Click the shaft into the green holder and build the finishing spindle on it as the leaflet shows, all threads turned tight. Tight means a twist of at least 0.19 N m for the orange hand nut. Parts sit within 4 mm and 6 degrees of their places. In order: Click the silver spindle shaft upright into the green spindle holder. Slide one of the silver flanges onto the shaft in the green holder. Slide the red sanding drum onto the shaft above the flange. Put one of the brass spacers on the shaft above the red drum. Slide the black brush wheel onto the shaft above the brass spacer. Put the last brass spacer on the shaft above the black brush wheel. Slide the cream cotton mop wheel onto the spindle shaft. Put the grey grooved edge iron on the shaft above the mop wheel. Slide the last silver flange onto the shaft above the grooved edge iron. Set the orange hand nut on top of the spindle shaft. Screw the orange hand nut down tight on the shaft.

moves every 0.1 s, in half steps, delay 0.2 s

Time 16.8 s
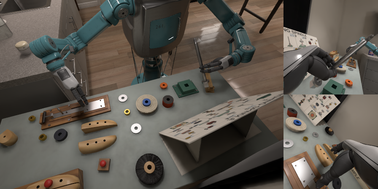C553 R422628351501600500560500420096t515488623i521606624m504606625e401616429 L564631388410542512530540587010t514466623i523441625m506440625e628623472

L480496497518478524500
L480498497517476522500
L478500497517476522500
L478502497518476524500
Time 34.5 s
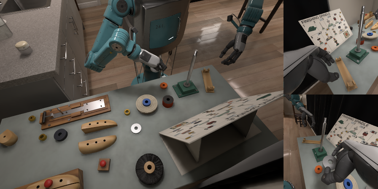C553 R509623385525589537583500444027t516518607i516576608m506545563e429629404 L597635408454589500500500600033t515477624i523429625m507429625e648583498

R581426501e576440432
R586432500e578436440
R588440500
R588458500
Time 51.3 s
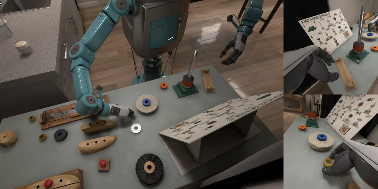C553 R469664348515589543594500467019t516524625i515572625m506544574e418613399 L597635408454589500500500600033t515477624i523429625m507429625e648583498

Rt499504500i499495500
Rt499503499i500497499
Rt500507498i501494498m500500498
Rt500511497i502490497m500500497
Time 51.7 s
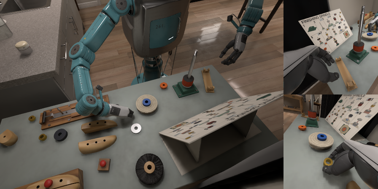C553 R469664348515589543594500467015t516526625i515568626m506544574e418613399 L597635408454589500500500600033t515477624i523429625m507429625e648583498

Rt500508498i501494499m500500497
R501498502t499504499i500497500m500500497
R501488502m500500497
R504472502i500496499m500500497
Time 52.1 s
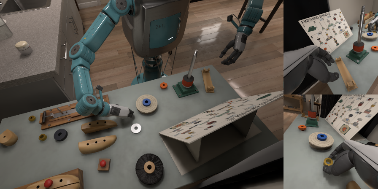C553 R469664348515589543594500467014t516527624i516568625m506544571e418613399 L597635408454589500500500600033t515477624i523429625m507429625e648583498

R518448507500502500500m500500497e483474501
R534428514500504500500
R547416522502506499500t501505499i501495499
R555414526502506499500t501506499i501494499m500500498
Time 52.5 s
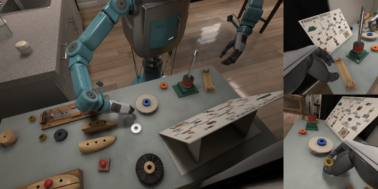C553 R472656349515589542594500466014t515527624i515568625m506544568e416610400 L597635408454589500500500600033t515477624i523429625m507429625e648583498

R561414527500506500500t501508498i501493498
R561414527500508500500t501509498i501492498m500500497
R560414529502508499500i501491498m500501498
R559414528502506499500t501510498i501490498m500501498
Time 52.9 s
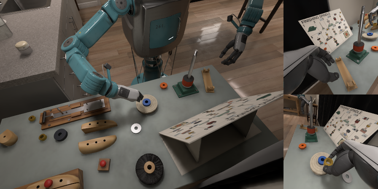C553 R484638354516589541592501462014t515527624i516568625m506544565e413605400 L597635408454589500500500600033t515477624i523429625m507429625e648583498

R562416528502506499500
R565416528502508499500
R568420529500508500500
R572426531500506500500
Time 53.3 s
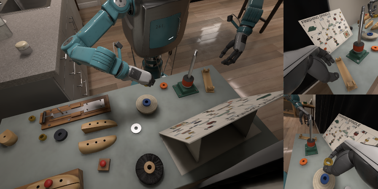C553 R497619360519589541590501457014t515528624i515567625m506545563e416602396 L597635408454589500500500600033t515477624i523429625m507429625e648583498

R577434534500506497500
R582440538500508497500
R586448540502508499500
R590456542500508500500
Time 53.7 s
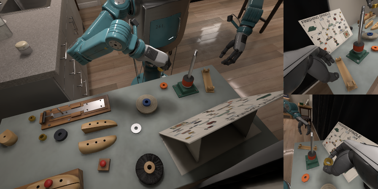C553 R513604367521589540588500452014t515528624i515567625m506545563e425600388 L597635408454589500500500600033t515477624i523429625m507429625e648583498

R593468542500508500500
R594478544499508498500
R590490542500508497500e571488478
R582498538502506499500
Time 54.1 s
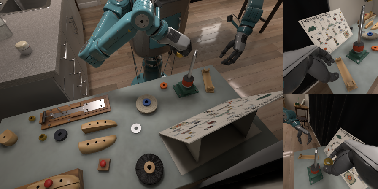C553 R532596376523589539585501447014t515528624i515567625m506545563e441597380 L597635408454589500500500600033t515477624i523429625m507429625e648583498

R559500528500504500500
R538500516
R516502508499502498500
R504502502
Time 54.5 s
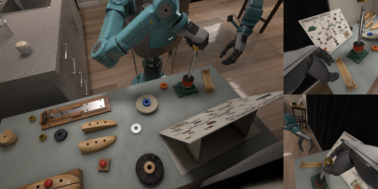C553 R547595383524589538583501444014t515528624i515567625m506545563e455595376 L597635408454589500500500600033t515477624i523429625m507429625e648583498

hold
R500500500502500499500
hold
R498508501
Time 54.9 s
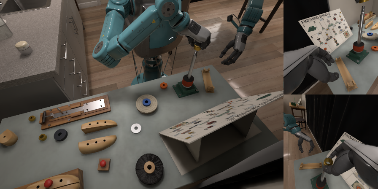C553 R549595384525589538583500444014t515528624i515567625m506545563e457595376 L597635408454589500500500600033t515477624i523429625m507429625e648583498

R498516501
R498526501
R500532500
R500536500
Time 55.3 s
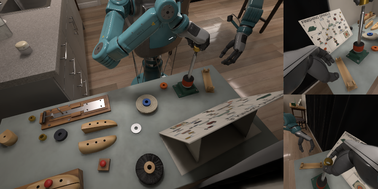C553 R549598384526589538583500444014t515528624i515567625m506545563e456597376 L597635408454589500500500600033t515477624i523429625m507429625e648583498

R500538500
R500548500
R500558500
R500574500
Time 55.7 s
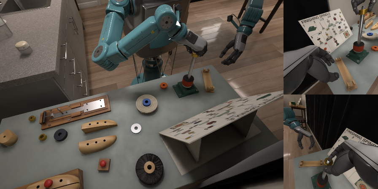C553 R549606384526589538583500444014t515528624i515567625m506545563e454601378 L597635408454589500500500600033t515477624i523429625m507429625e648583498

R500584500
R501588502
R501586502
R500576500
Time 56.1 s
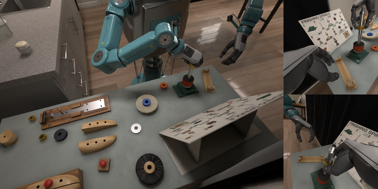C553 R549622384525589538583501444014t515528624i515567625m506545563e450609381 L597635408454589500500500600033t515477624i523429625m507429625e648583498

R498564501
R500544500
R500528500t501506499i500494499
R500514500t500502500i500498500
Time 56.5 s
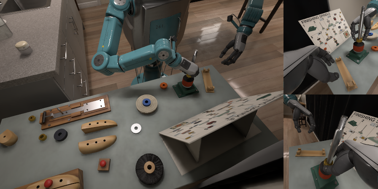C553 R549637384526589538583500444014t515528624i515567625m506545563e447617386 L597635408454589500500500600033t515477624i523429625m507429625e648583498

R500506500t500499500i500501500
Rt500499500
Rt500498500i500502500
Rt500498500i500502500
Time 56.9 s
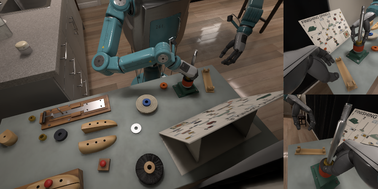C553 R549640384526589538583500444016t515526625i515569626m506545563e446618387 L597635408454589500500500600033t515477624i523429625m507429625e648583498

Rt500494500i500505500m500500502
R500500500t500493500i500505500m500499505
Rm500498507
Rm500499507
Rm500500506
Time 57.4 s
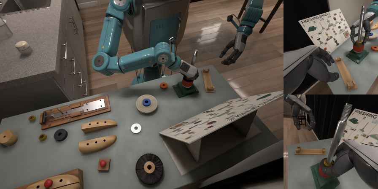C553 R549640384526589538583500444023t515521625i515573626m506545565e447618387 L597635408454589500500500600033t515477624i523429625m507429625e648583498

R495496494
R488488484t500501500
R472478464500502500500t500495500i500505500m500500501
R456472443500506500500t500493500i500507500e464468495
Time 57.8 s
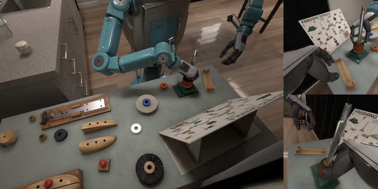C553 R548640384526589538583500444026t515518625i515575626m506544573e446618387 L597635408454589500500500600033t515477624i523429625m507429625e648583498

R442480428500516500500
R430494422500528500500
R426506423500534500500
R426510423500538500500
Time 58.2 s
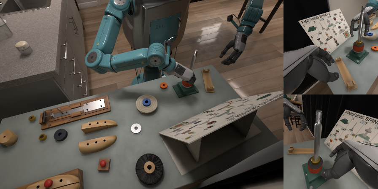C553 R540635373528589536579500439035t515513625i515581626m506544574e439613386 L597635408454589500500500600033t515477624i523429625m507429625e648583498

R427514425498538501500
R429514424498538501500
R432512421500538500500
R436512420500540500500
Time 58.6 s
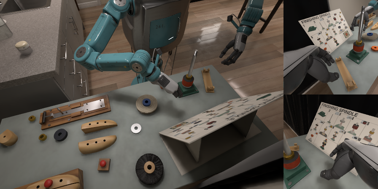C553 R525637356536589528560500420036t515512625i515582626m506544574e427610391 L597635408454589500500500600033t515477624i523429625m507429625e648583498

R439514418498540501500
R445514416498538501500
R449512413500538500500
R452512411500538500500e511498491
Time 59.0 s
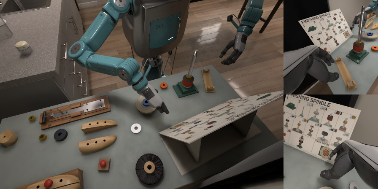C553 R511640338543589516535500406036t515512625i515582626m506544574e422608394 L597635408454589500500500600033t515477624i523429625m507429625e648583498

R456512410498540501500
R461512409498540501500
R464514407498538501500
R467514404498538501500
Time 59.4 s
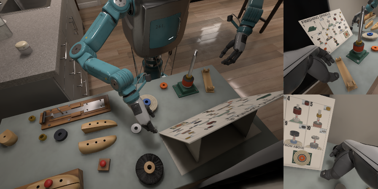C553 R501642319546589504508501400036t515512625i515582626m506544574e424608392 L597635408454589500500500600033t515477624i523429625m507429625e648583498

R472512408498536501500
R478510416498534501500
R486508435498526501500
R491506459498516501500
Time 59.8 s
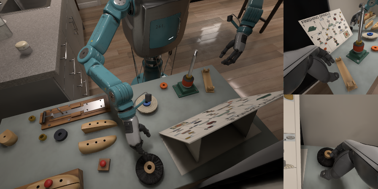C553 R493645299545589492481501402036t515512625i515582626m506544574e435610387 L597635408454589500500500600033t515477624i523429625m507429625e648583498

R496502478498508501500
R500500493498504501500
hold
hold
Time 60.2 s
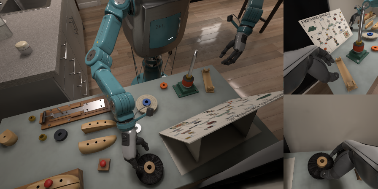C553 R490646288543589486468500405036t515512625i515582626m506544574e443609383 L597635408454589500500500600033t515477624i523429625m507429625e648583498

R505508491
R512518483
R520530477
R521536474t500505500i500497500
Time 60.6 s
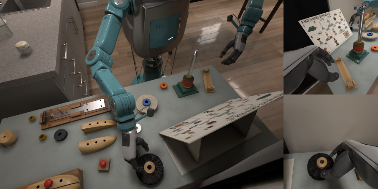C553 R491647288543589485467500406036t515512625i515582626m506544574e444609383 L597635408454589500500500600033t515477624i523429625m507429625e648583498

R517534482t500507500i500495500
R511528491
R505516496t500505500i500495500
Rt500504500i500494500
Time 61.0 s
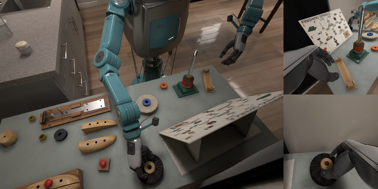C553 R495654283543589485467500406031t515515625i515579626m506544574e453609381 L597635408454589500500500600033t515477624i523429625m507429625e648583498

Ri500494500
R500502500t499505500i500494500
Rt499506500i500499500
Rt500503499i501496499
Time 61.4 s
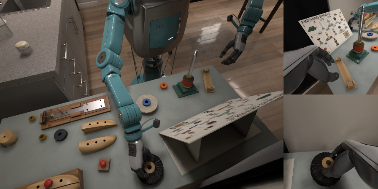C553 R495655283543589485467500406024t515520625i515573626m506544574e455610381 L597635408454589500500500600033t515477624i523429625m507429625e648583498

Rt500506498i501491498m500500499
Rt500510497i501487497m500500497
R500500500t500511498
R500486503m500500497
R499470508t500507499i501492499m500500497
R495444524499494498500t500505500i501495500m500500497
